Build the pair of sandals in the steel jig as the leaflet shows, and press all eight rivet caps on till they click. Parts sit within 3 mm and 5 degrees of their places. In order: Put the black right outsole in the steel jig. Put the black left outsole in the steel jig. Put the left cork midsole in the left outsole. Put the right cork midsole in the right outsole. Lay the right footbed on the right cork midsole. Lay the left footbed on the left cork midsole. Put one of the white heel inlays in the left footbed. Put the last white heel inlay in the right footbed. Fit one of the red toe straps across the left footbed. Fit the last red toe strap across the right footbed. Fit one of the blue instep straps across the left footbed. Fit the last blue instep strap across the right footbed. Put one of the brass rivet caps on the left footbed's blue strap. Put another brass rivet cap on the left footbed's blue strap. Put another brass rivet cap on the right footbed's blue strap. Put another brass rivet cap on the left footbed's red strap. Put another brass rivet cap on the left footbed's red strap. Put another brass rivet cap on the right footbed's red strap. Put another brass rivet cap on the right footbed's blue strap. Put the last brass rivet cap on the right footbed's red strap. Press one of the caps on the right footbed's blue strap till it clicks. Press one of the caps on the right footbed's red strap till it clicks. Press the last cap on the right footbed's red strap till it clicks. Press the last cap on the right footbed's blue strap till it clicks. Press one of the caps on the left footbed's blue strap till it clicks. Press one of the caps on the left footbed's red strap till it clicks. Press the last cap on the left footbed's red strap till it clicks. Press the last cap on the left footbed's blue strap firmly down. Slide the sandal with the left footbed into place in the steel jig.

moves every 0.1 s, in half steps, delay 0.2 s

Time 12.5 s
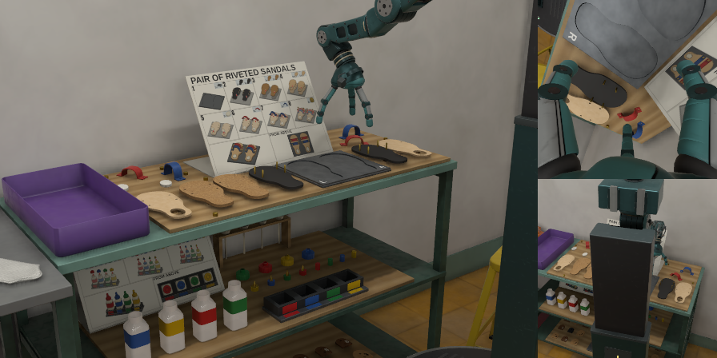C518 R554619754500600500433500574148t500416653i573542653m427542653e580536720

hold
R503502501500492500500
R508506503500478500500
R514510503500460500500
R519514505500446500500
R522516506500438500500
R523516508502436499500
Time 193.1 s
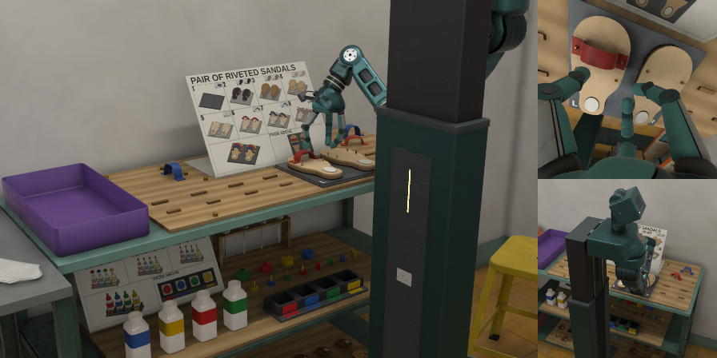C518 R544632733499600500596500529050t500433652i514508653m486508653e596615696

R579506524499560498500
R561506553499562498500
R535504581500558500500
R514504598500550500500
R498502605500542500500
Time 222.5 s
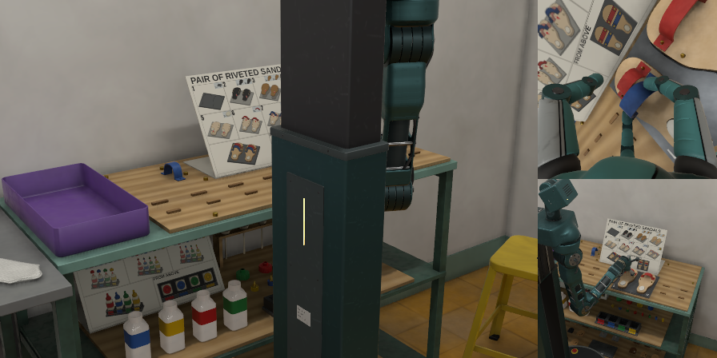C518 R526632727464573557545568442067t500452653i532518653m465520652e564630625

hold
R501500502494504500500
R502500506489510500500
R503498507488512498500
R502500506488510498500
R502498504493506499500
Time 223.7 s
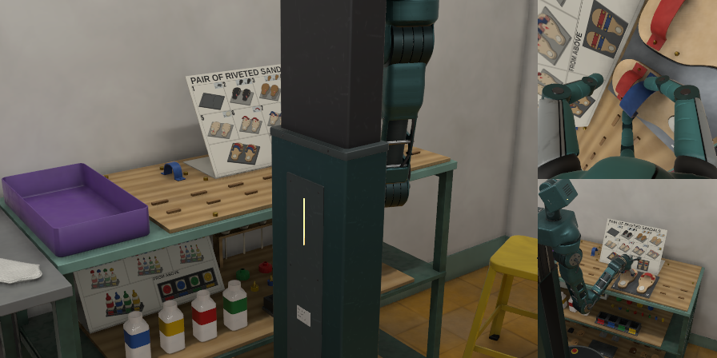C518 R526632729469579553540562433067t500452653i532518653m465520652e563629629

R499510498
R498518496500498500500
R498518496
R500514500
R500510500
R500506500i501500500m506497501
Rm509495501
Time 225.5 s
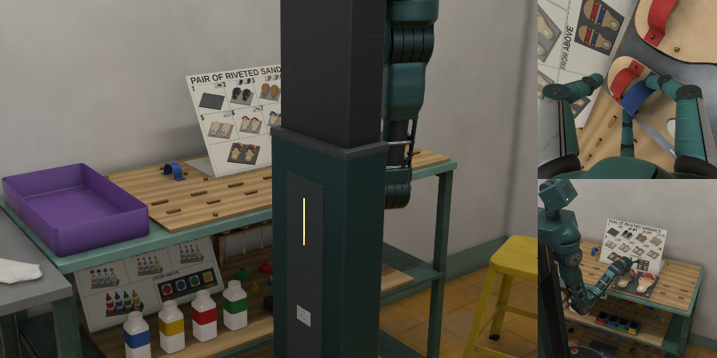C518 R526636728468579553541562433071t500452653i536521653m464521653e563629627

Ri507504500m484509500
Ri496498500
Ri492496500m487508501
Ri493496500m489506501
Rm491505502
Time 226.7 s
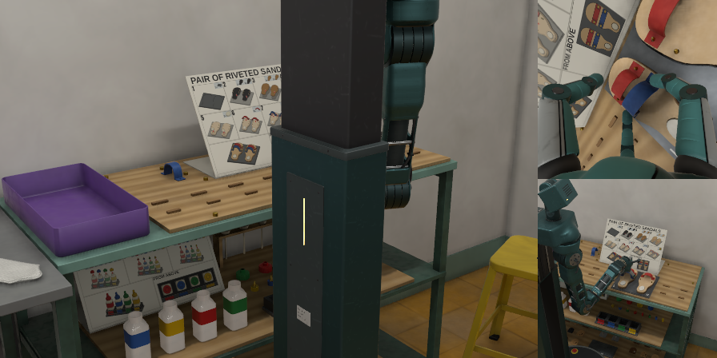C518 R526634728468579553541562433077t500452653i540523653m459524655e563629628

R538458476493508494500m503499498
R559472465488512492500m505497499
R571488458487514488500m504498499
R575498456487516488500
R571504458487516488500
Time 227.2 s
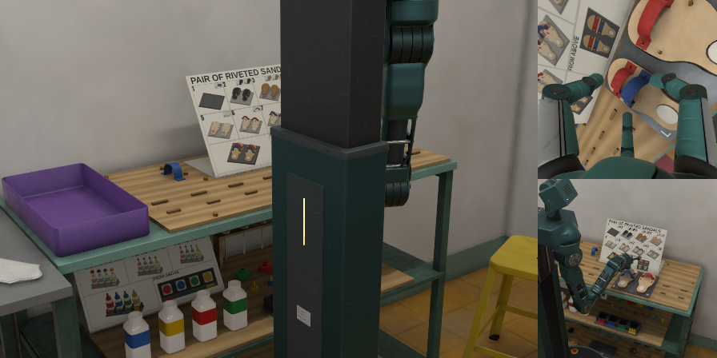C518 R535627723475583550539556427078t500452653i540523653m458524653e564629629

R556506464487512490500i501500500
R541504474491508493500
R523502486496506495500
hold
R500500500
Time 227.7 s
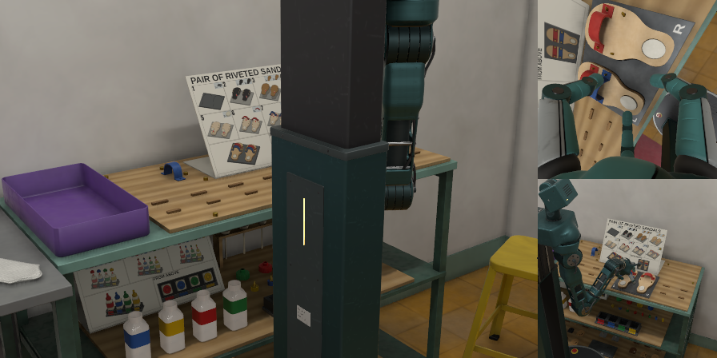C518 R551628713487589544535546418077t500452653i540523653m460523653e565629625

hold
B501500499
B509500494
B522500485
B532499479
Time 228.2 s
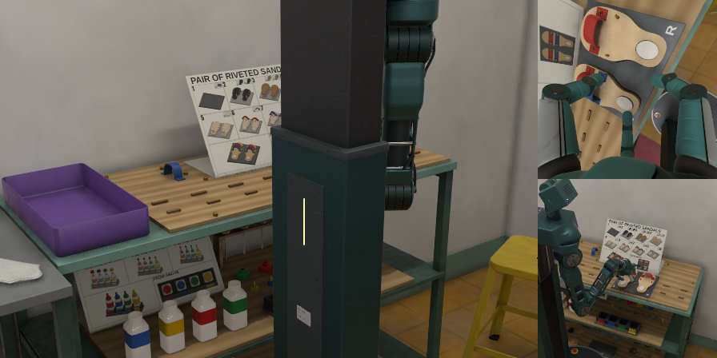C518 R552627714489589544534545418077t500452653i540523653m460523653e566629626

B531499479
R505502502 B520500488
B507500500
B500500509
B498500517
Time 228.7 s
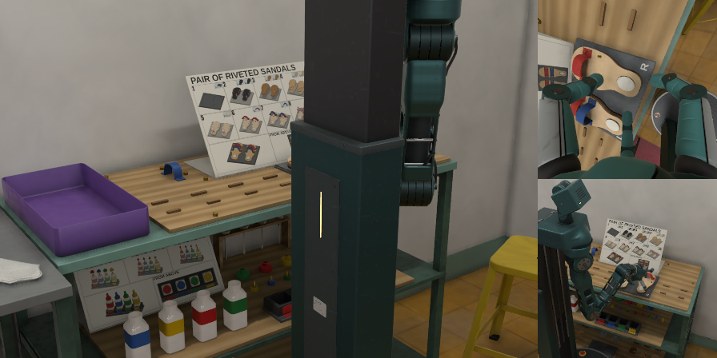C518 R568628720490589544530545416077t500452653i540523653m460523653e577629632

B499500525
B500500533
R501502502 B501500541
B500500548
R495500498500498500500 B500500554
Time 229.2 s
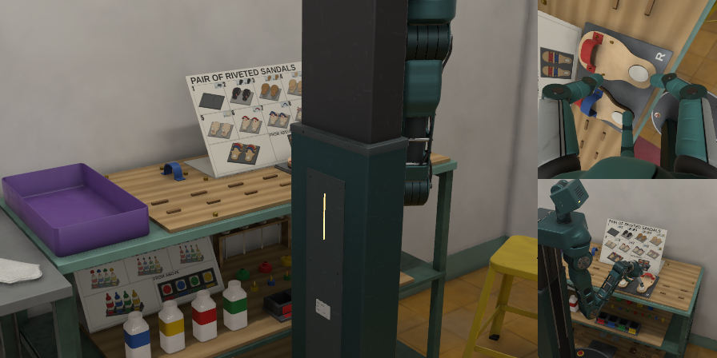C518 R555628720486589543539545420077t500452653i540523653m460523653e575630633

B500500560
B500500566
B500500571
B500500575
B500500579
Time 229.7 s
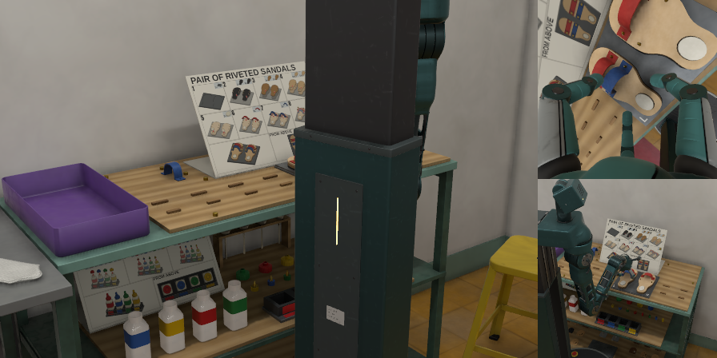C518 R532628717477589539555545430077t500452653i540523653m460523653e569630636

B500500583
R500498500 B500500585
B500500586
B500500587
B500500587
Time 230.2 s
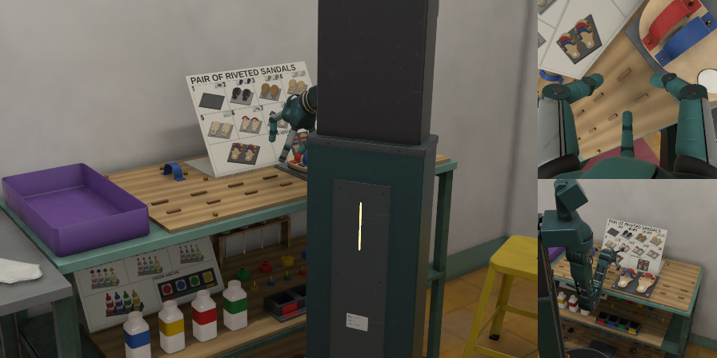C518 R502628704466589530574545450077t500452653i540523653m460523653e561629637

B500500587
B500500586
B500500584
B500500580
B500500576
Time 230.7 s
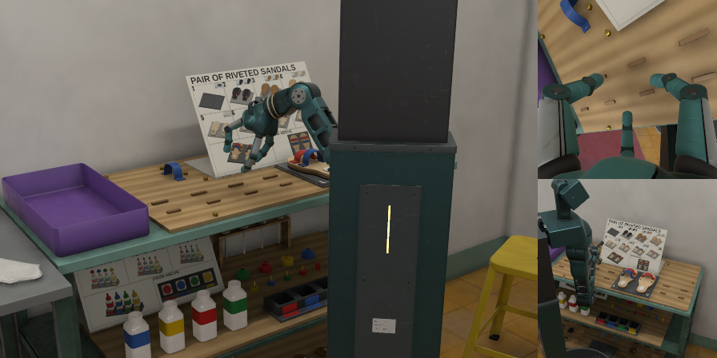C518 R476628681459589519586545475077t500452653i540523653m460523653e553629637

B500500572
B500500567
B500500562
B500500555
B500500549
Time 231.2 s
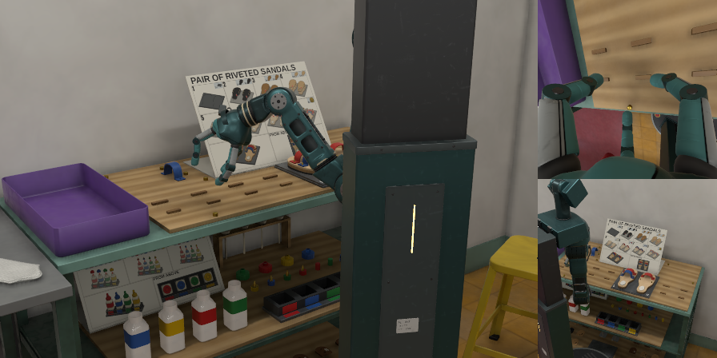C518 R460628658455589508589545497077t500452653i540523653m460523653e546629634

R501500502 B500500541
B500500534
B500500526
B500500518
B500500510
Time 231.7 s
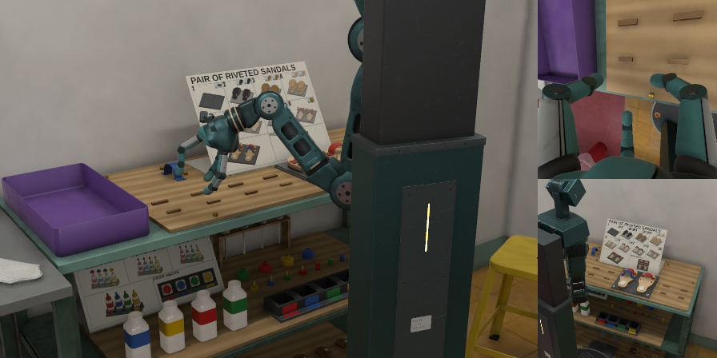C518 R455628643454589501589545510077t500452653i540523653m460523653e543629632

R501500502
hold
hold
hold
R493500520500504496500
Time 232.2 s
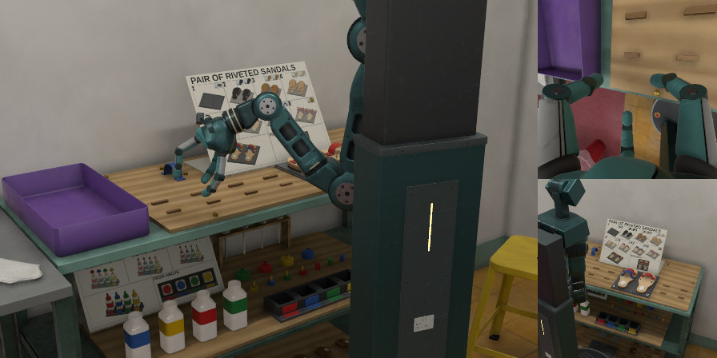C518 R454628642454589500588545511077t500452653i540523653m460523653e542629631

R485500543500508489500
R478502567499512483500
R471502583498514479500
R467502594500516478500
R467502598502518478500
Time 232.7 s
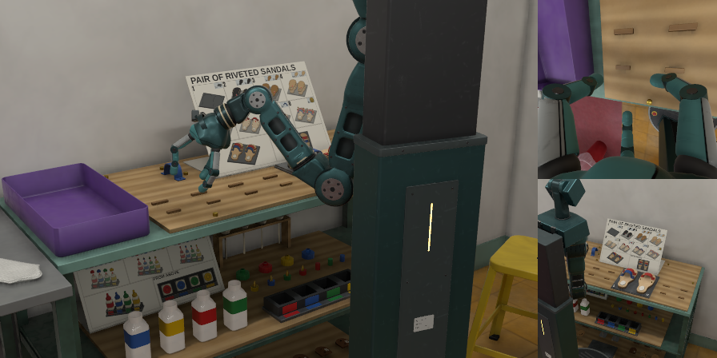C518 R450628654464593503593536504077t500452653i540523653m460523653e531627637

R469502597503518477500
R467502598503518477500
R467502598503518477500
R467502598505518476500
R468502595506518478500
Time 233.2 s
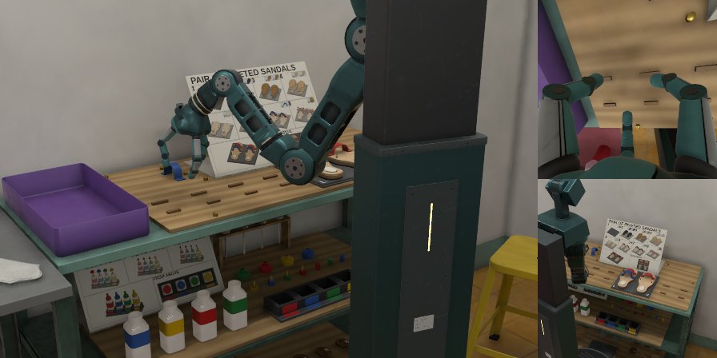C518 R442629680486599508598515489077t500452653i540523653m460523653e513617650

R467502598507518480500
R467502598507518480500
R467502598509518479500
R468502591509516481500
R471502583510514483500
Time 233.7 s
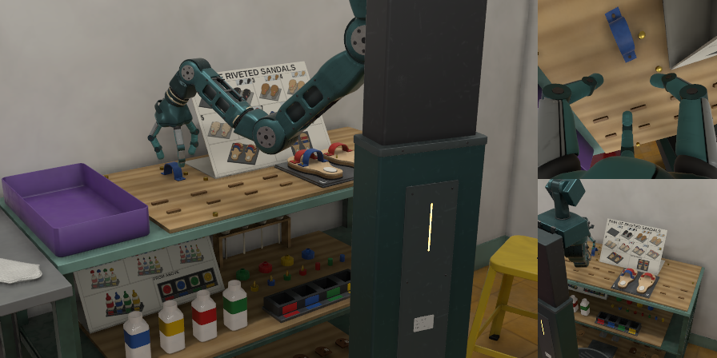C518 R434630706508599513596495473077t500452653i540523653m460523653e498600663

R478502563508512488500
R485502543506508493500
R491502521
hold
hold
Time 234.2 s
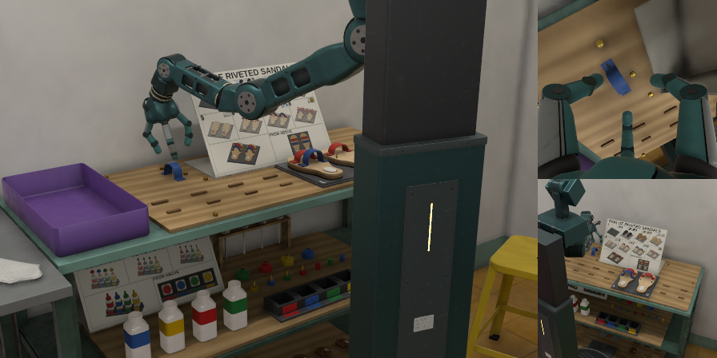C518 R430630721520597516593487464077t500452653i540523653m460523653e489585670

hold
hold
Rt500502500i492495500
Ri490494501
Rt500501500i490494501
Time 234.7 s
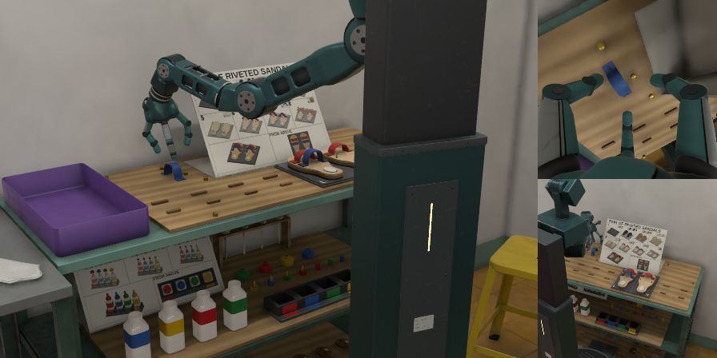C518 R430630721519597517593487465076t500452653i539522653m460523653e490585670

Ri490494500
Ri489493499
Ri490494499
hold
hold
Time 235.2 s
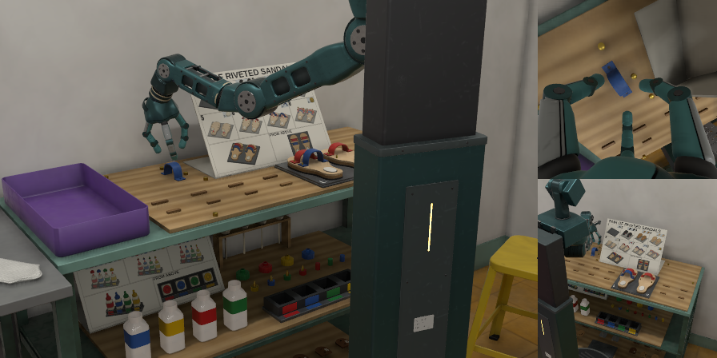C518 R430631721519597517593488465061t500454653i521512653m460523653e490585670

hold
R503516503
R507534506
R510548509
R508548510500502500500
R510542509
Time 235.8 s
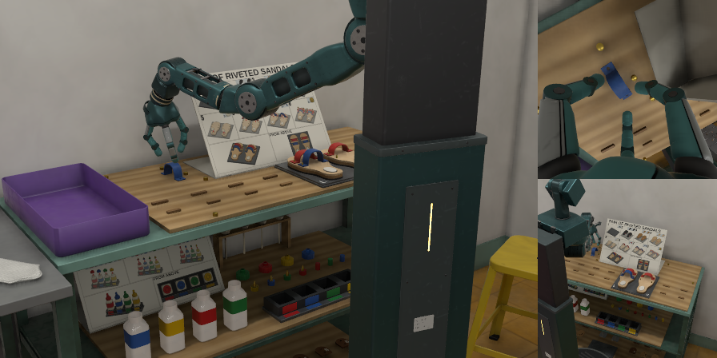C518 R431635721519597517593487465060t500454653i519511653m460523653e491587670

R509532505
R506522504
R502512504
R501504502
hold
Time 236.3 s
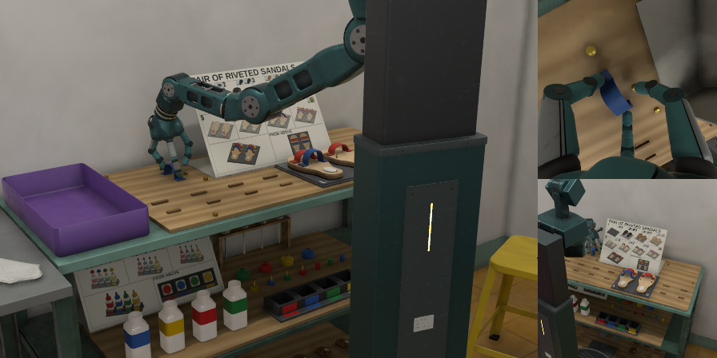C518 R433644723520597516592487464060t500454653i519511653m460523653e492588670

hold
Rt500510500m509495500
R500500500
hold
Rt500504500
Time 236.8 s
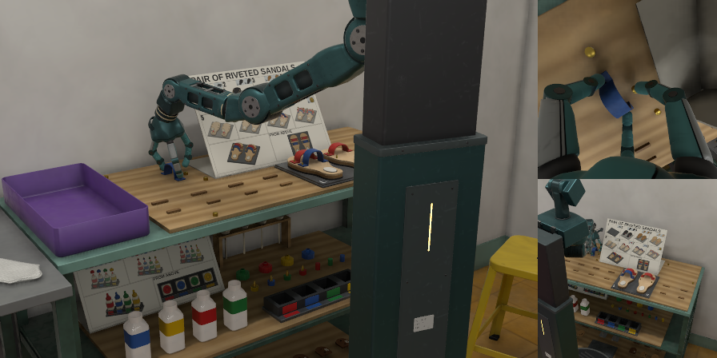C518 R433644723520597516592487464053t500459653i519511653m464521653e492589670

Rt500505499m506496499
Rt500507498m509495498
Rt500508498m511494497
Rt500508497m512493496
Rt500509497m514492496
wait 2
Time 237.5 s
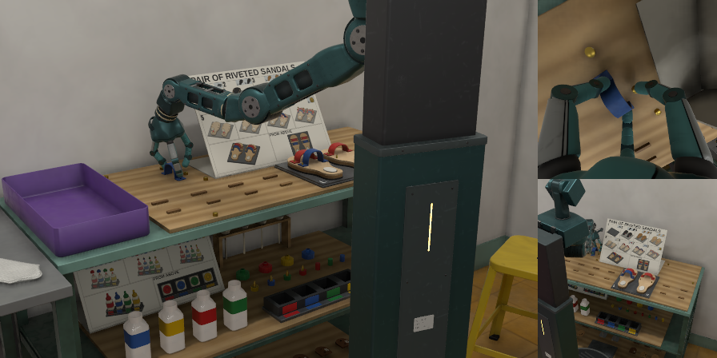C518 R433644723520597516592487464049t500462652i519511653m467519653e492589670

R504482494
R509468485
R525470462
R544482439
R558490426
R567492425
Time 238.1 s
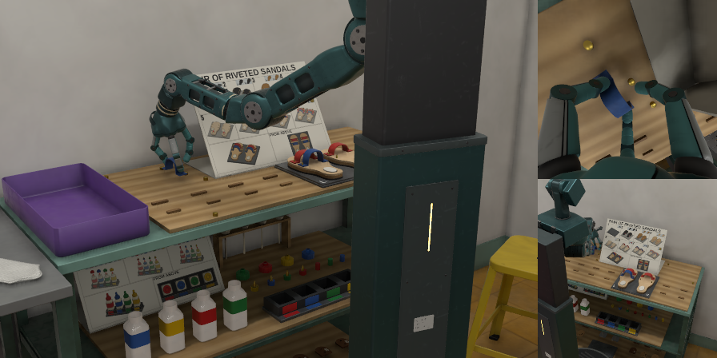C518 R436639718519597517592488464048t500462652i519511653m467519653e497598665

R573494431499500498500
R577492436
R578490438
R579488439
R580488443
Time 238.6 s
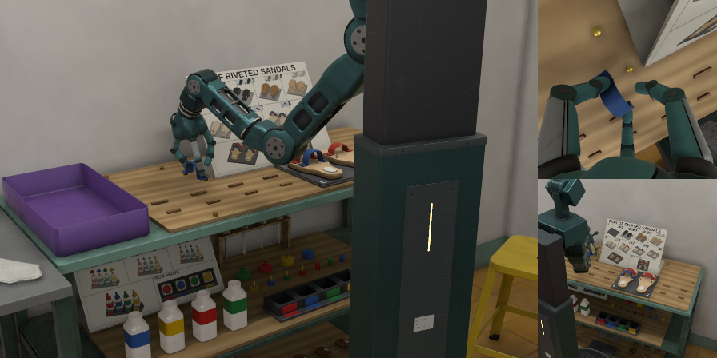C518 R454637700518597517593489464048t500462652i519511653m467519653e510614654

R578488448
R568490455
R553492465498500496500
R531494487503492492500
R515494511511484489500
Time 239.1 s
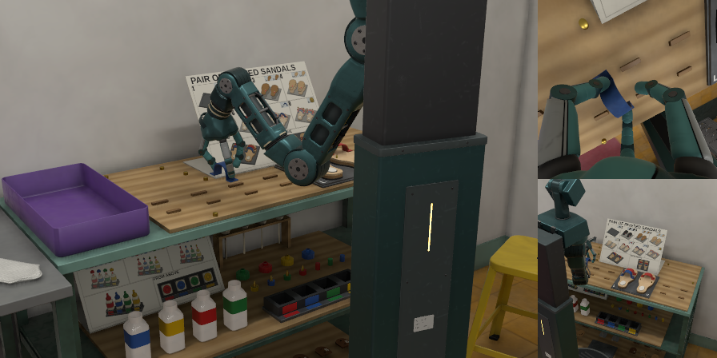C518 R473634686519597517593488464048t500462652i519511653m467519653e521622647

R510492529517472484500
R512488539521462478500
R510480546528452473500
R505476550532446472500
R501474549531444470500
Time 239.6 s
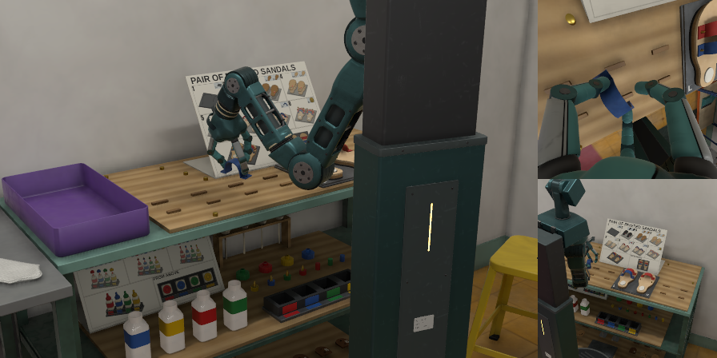C518 R478631692525590535596479484048t500462652i519511653m467519653e521622646

R496472549533444469500
R489470546533444469500
R484468541530444468500
R480468536530444468500
R474468532530444468500
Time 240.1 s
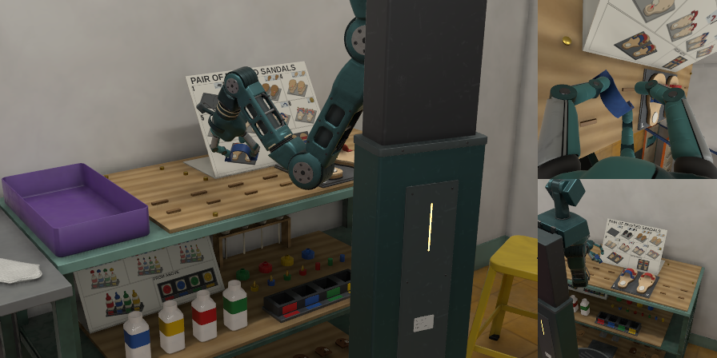C518 R477623705520568570585453522048t500462652i519511653m467519653e521622646

R469470526528444469500
R467470520528444469500
R465472514528444467500
R463476509528446467500
R458478504526446468500
